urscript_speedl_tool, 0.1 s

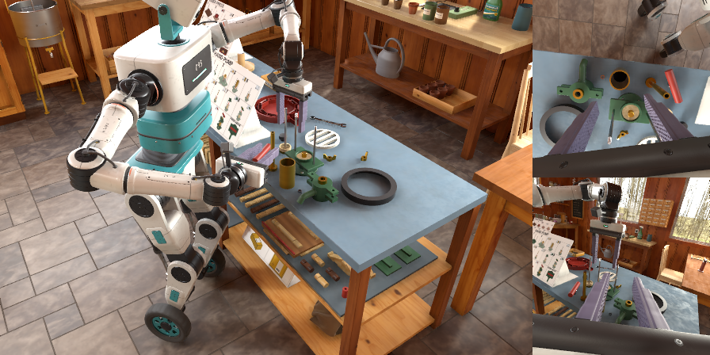R -5 700 1087, 46 14 88, 89 0 -46, 40. L 77 789 1390, 0 100 0, -75 0 66, 80. Base. Camera 1037, -1 59 81, 100 1 0

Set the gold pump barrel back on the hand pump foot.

speedl(in_tool([0.000, 0.000, 0.000, 0.00, 0.00, 0.00]), a=5) # right
rq_move(176) # right
speedl(in_tool([0.039, -0.004, 0.210, 0.00, 0.00, 0.00]), a=5) # left
rq_move(96) # left
set_base([0.000, 0.000, 0.00])
